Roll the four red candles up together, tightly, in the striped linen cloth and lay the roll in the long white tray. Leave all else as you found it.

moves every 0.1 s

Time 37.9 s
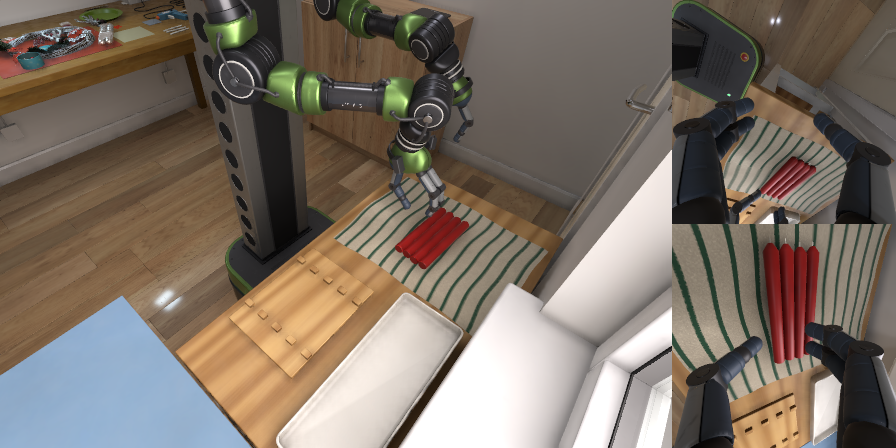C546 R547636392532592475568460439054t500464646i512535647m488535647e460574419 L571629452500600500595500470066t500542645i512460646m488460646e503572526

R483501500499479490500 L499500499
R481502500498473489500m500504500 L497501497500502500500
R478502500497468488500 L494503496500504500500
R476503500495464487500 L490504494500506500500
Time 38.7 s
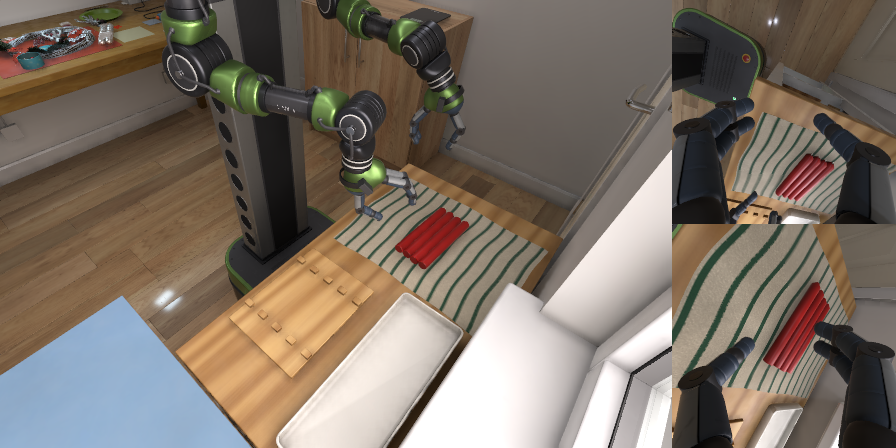C546 R533638393564577508576436512066t500458646i512541647m488541647e435576428 L565632448500600501591501458066t500542645i512460646m488460646e505571528

R475503501485448491500 L487507490499509500500
R475502501483447493500 L487507490499509500500
R476502501481446495500 L486507491500509500500
R476502501479446497500 L486507491500508500500
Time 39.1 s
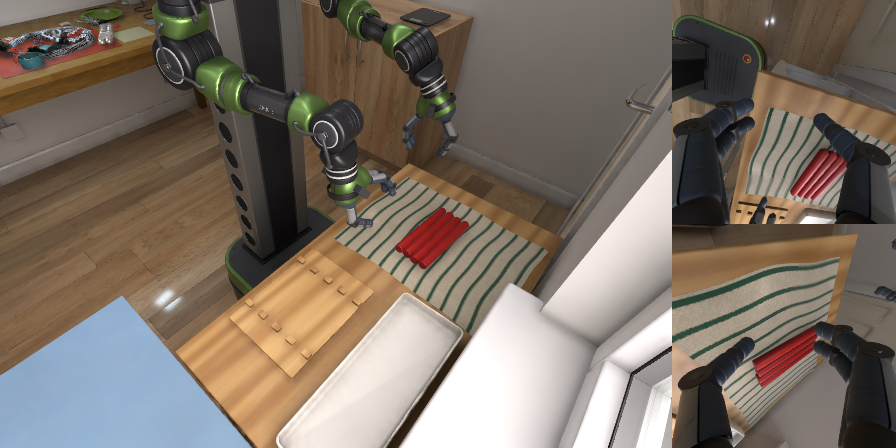C546 R525639394556576532545439565066t500458646i512541647m488541647e429575433 L561635444500600501586500449066t500542645i512460646m488460646e507571530

R478502501477447499500 L486506490500508500500
R479502502476448501500 L486507490499509500500
R481501502475450503500 L486507490499509500500
R482500502474452504500 L487507491499509500500
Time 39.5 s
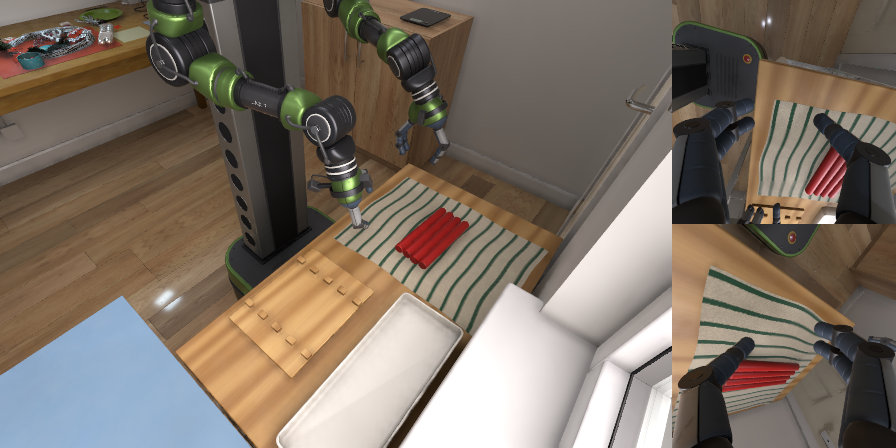C546 R517639395532587537496463593066t500458646i512541647m488541647e426574435 L556637441500600500580500440066t500542645i512460646m488460646e509571530

R484501502476457505500 L487506492500508500500
R489500502483471503500 L491504494
R494500501
R498500500497495500500
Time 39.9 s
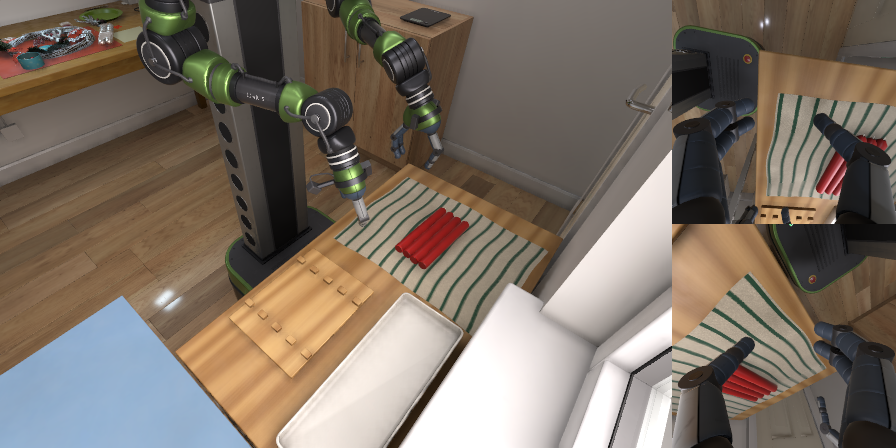C546 R513640395517595527467479592066t500458646i512541647m488541647e422573435 L553639439500600500577500436066t500542645i512460646m488460646e510571531

hold
R500500500500500500500
hold
R499499501
R499499501499498500500 L499500500500501500500
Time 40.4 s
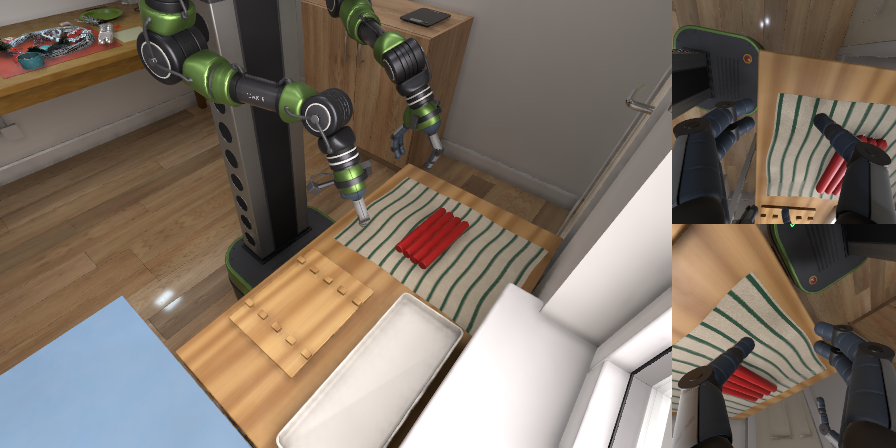C546 R513640395517595527466480592066t500458646i512541647m488541647e422573435 L553639439500600500577500436066t500542645i512460646m488460646e510571531

R495500502492488502500 L496501498500503500500
R492500502485478504500 L493503495500505500500
R490500503481473505500 L491504494500505500500
R490500503481473506500 L491504494500505500500
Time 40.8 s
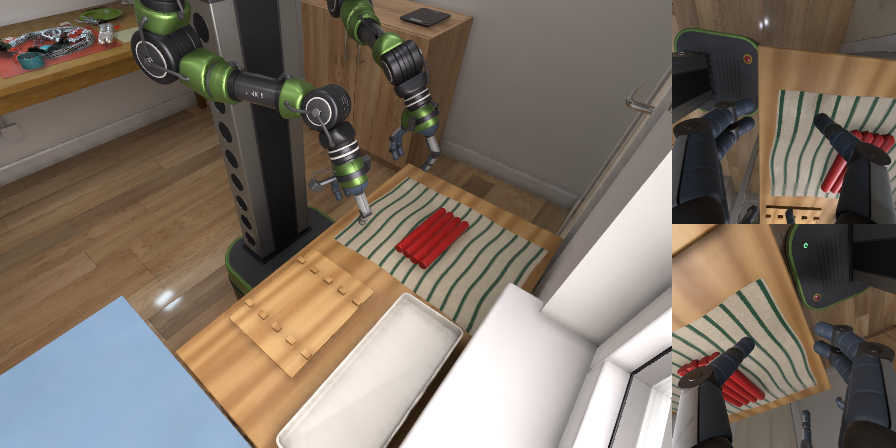C546 R511640395509598517449490585066t500458646i512541647m488541647e419572434 L551640438500600500574500433066t500542645i512460646m488460646e511572530

R491501503484477505500 L492504495500505500500
R492501502487482504500 L493503495499504500500
R494501501492489503500
R497500501496495501500 L498501499
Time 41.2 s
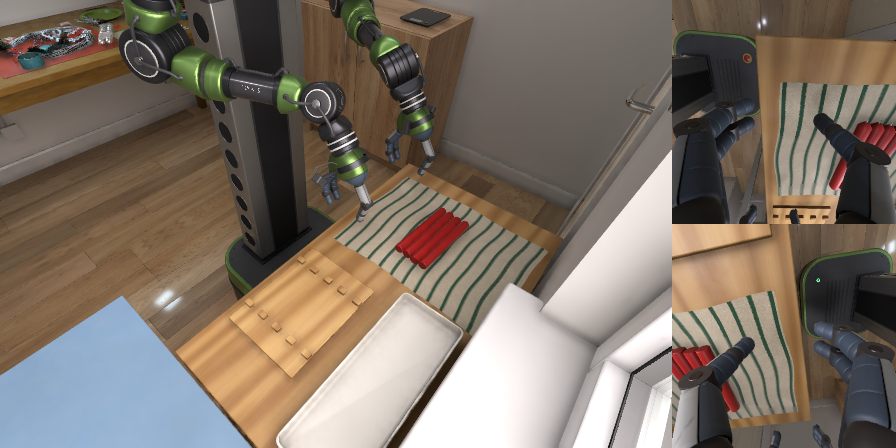C546 R508640396500600501431499572066t500458646i512541647m488541647e414571433 L549641436500600500570500429066t500542645i512460646m488460646e512572530

hold
hold
hold
hold
hold
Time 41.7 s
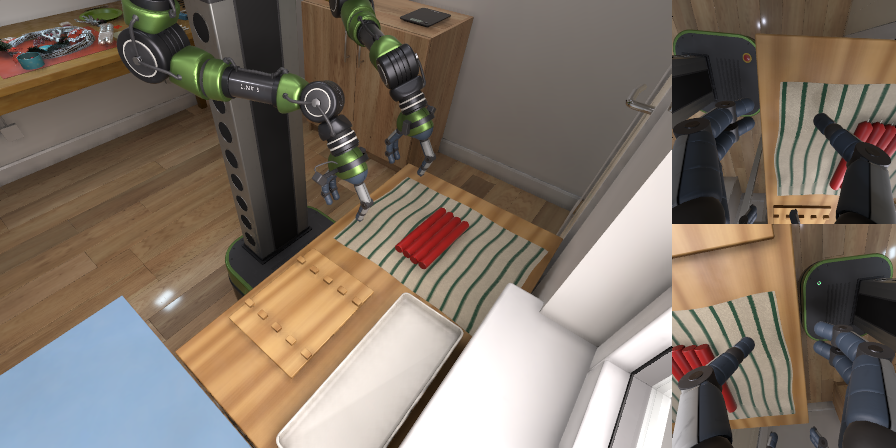C546 R508640396500600500430500571066t500458646i512541647m488541647e414571433 L549641436500600500570500429066t500542645i512460646m488460646e512572530

R499511497496500496500t500499500i500501500m500501500 L495510500497500496500t500501500i500498500m500498500
R498522495492500492500 L491521501493500493500
R497531495490500490500 L488530501490501491500
R497532496491500491500t500499500m500501500 L489531501491501491500
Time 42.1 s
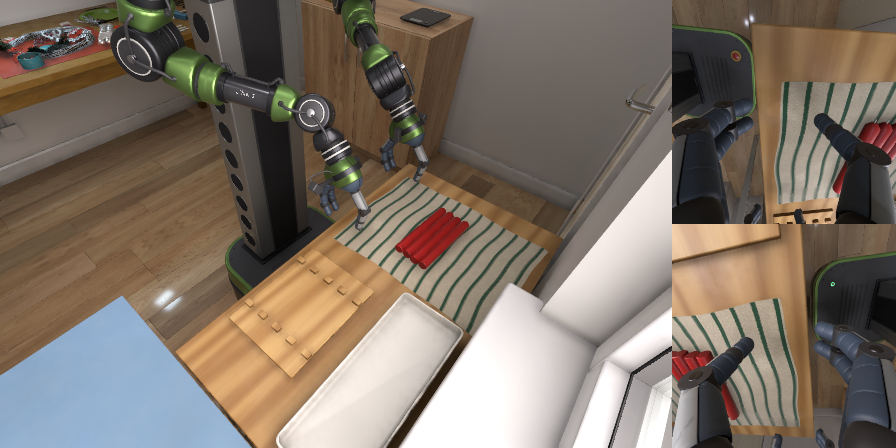C546 R508648394508599491430512571067t500457646i512542647m488541647e411570433 L546648436508599492570489429068t500543645i512458646m488458646e514571534

R498529498494500493500 L492528500493501494500
R499523499 L496523500
R498515501 L497514501498500499500
R497507503 L497507503
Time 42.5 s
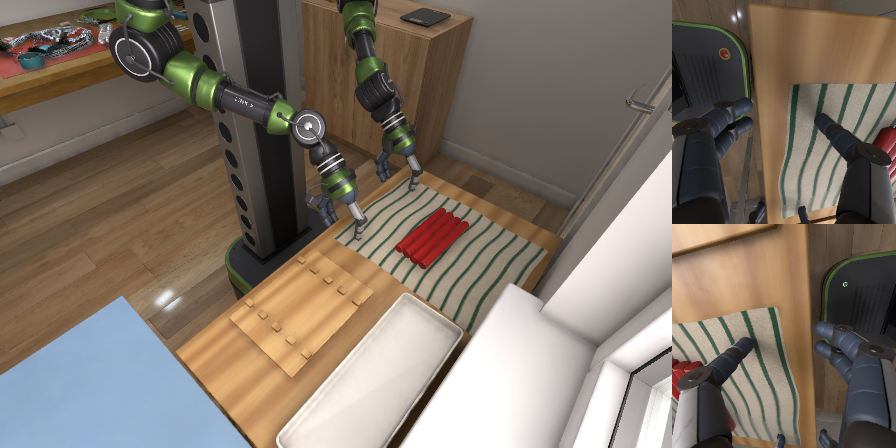C546 R507655393512598487431518570068t500457646i512542647m488542647e411570432 L545655436512598487569482430069t500543645i512458646m488458646e516570535

R494502506 L494502506
R491502508500500500500 L492501509
R489501509t500502500 L490501510
R488501510 L489501511
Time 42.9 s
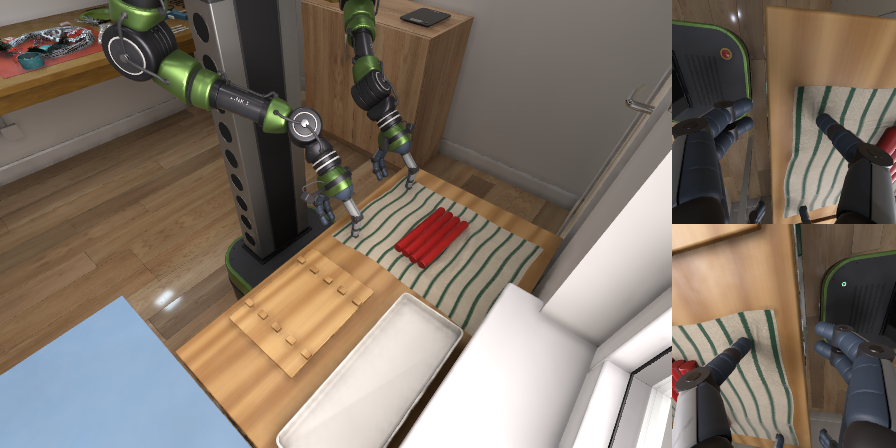C546 R505655396513598487431519570070t500454646i512542647m488542647e408569431 L542655439512598486569482430070t500545645i512458646m488458646e518570537

R488501511t500503500 L488501511
R488501511t500504500 L488501511t500497500
R487501511 L489501512t500496501
R487501511t500504500 L489501512
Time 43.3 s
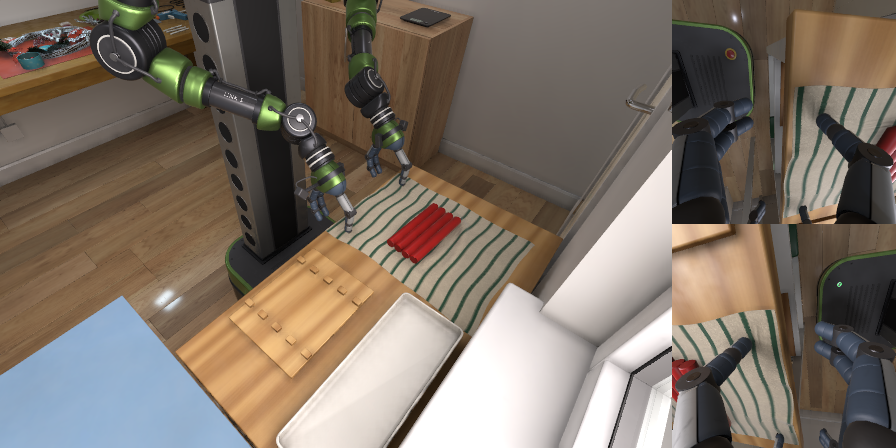C546 R501655400513598487431519570069t500455645i512542647m488542647e405568429 L539655442512598486569482430071t500545645i512458646m488458646e520568540

R488501510t500504500 L490501511
R489501509t500504500 L490501510t500495500
R490501508t500504500 L491501509
R492501507t500504500 L493501508
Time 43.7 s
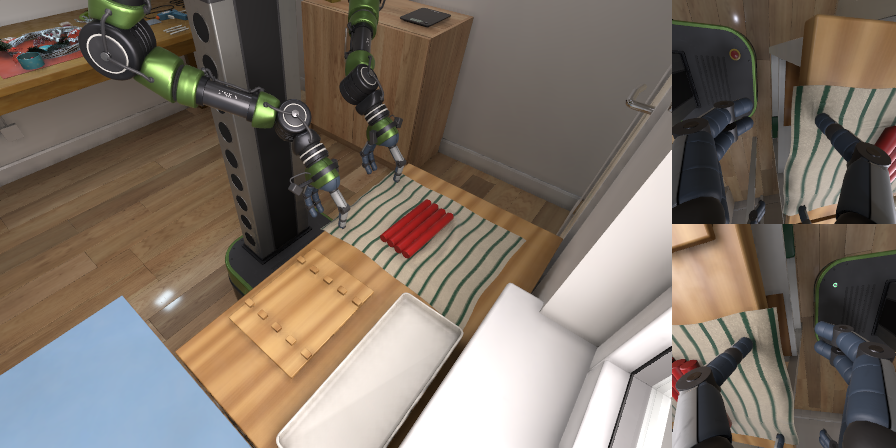C546 R498655403513598487431519570068t500456645i512542647m488542647e401566426 L536655445512598486569482430069t500544646i512458646m488458646e524567543

Rt500504500 Lt500496500
L498501503
hold
hold
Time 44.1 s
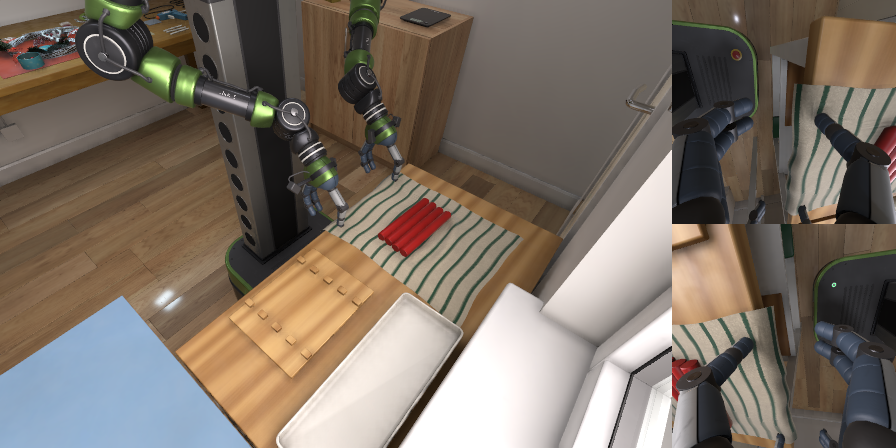C546 R498655404513598487431519570068t500457645i512542647m488542647e401566425 L535655446512598486569482430069t500543646i512458646m488458646e525567544

hold
R499502499495500496500t500503500i500499500m500499500 L501503500496500495500t500498500i500501500m500501500
R501503497490500490500t500501500 L503504498491500490500t500495500i500503500m500503500
R503504496486500486500t500504500i500497500m500497500 L504504497487500486500t500498500i500502500m500502500
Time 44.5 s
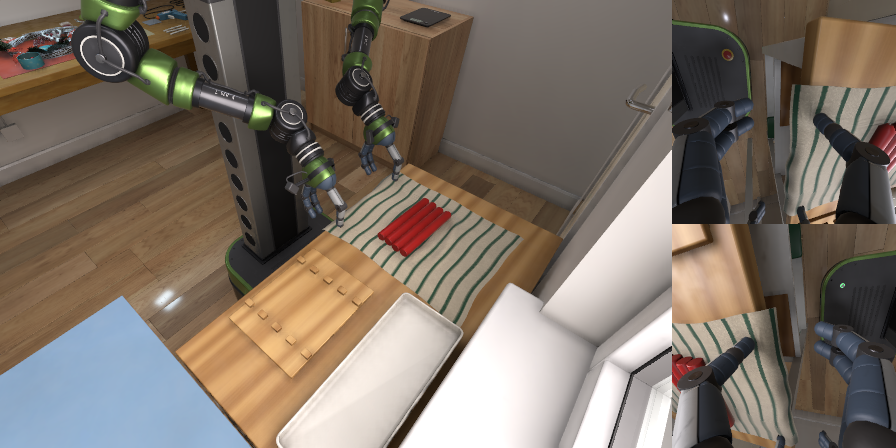C546 R498656403519596480433528568066t500458645i512541647m488541647e400566422 L536656446519596480567472431065t500541646i512459646m488459646e527567544

R505503495486500485500i500497500m500497500 L505503495486500485500t500496500i500504500m500504500
R506501495488500487500t500504500 L505501494488500487500t500498500
R506500496491500490500t500508499i500494499m500493499 L505501494490500490500t500495499i500503500m500503500
R505501496493500492500t500501500i500499500m500499500 L504501495492500492500t500497500i500503500m500503500
